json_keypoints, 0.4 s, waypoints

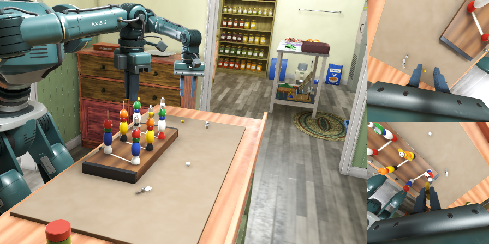R 481 -139 248, 0 0 -100, 83 -55 0, 10. L 520 284 161, 0 0 -100, -94 -34 1, 29. Base. Camera 877 -997 508, -26 91 -33, 95 29 6
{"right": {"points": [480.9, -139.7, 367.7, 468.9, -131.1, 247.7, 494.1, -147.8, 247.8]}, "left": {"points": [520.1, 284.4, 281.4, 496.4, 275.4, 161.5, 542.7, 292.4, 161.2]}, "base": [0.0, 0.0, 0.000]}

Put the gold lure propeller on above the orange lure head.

{"right": {"points": [422.6, -54.8, 370.1, 412.9, -53.9, 250.1, 432.9, -55.7, 250.1]}, "left": {"points": [585.9, 382.5, 190.0, 562.8, 373.9, 70.0, 609.0, 390.9, 70.0]}}
